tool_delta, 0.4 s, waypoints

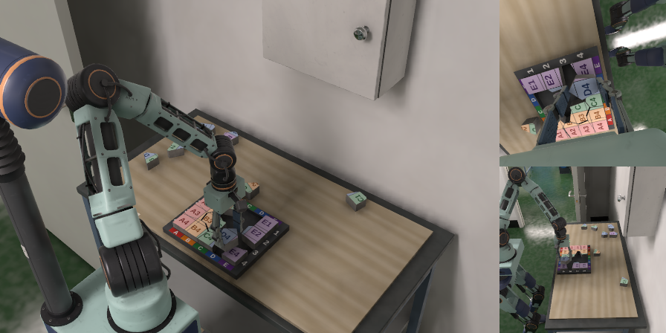R -95 1174 1100, 1 100 1, -66 1 -75, 63. Base. Camera 2094, -2 65 76, 100 3 0

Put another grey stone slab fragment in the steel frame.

R487501502500499500494 B500499500
